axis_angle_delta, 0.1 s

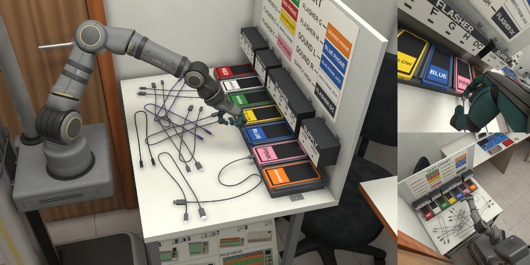R 571 -19 909, 3 4 -100, 86 -52 0, 12, tips 14 22 90, 15 57 92, 5 37 62. Base. Camera 253 -997 1760, 16 74 -65, 97 -22 -1

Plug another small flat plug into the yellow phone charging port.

position: 0.0 1.9 0.5; rotation: -0.16 0.08 0.98 16.8; gripper: 1.2; thumb: 0.1 -0.1 0.1; index: 0.0 0.0 0.0; middle: 0.0 0.0 0.0
